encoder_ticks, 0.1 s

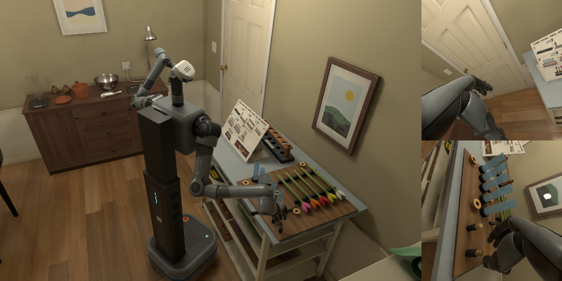R joints -35 15 75 108 76 -83 -93, 89 -681 86, 17 -43 -89, 93 36 0, 27, tips 17 25 124, 26 69 125, 6 68 124, -13 41 66. L joints 7 66 43 127 77 -110 22, 417 442 426, 0 0 -100, -100 0 0, 96, tips 17 13 122, 29 -106 123, 6 -107 125, -18 -107 121. Torso joints 734. Base. Camera -825 -1040 1186, 61 56 -56, 68 -74 0
1647,2214,2897,3277,2917,1101,988,27,17,25,124,26,69,125,6,68,124,-13,41,66,2126,2794,2534,3495,2929,791,2294,96,17,13,122,29,-106,123,6,-107,125,-18,-107,121,734,0,0,2048

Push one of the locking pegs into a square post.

1650,2206,2894,3270,2911,1114,975,27,17,25,124,25,69,125,6,69,124,-13,41,66,2126,2794,2534,3495,2929,791,2294,96,17,13,122,29,-106,123,6,-107,125,-18,-107,121,734,0,0,2048
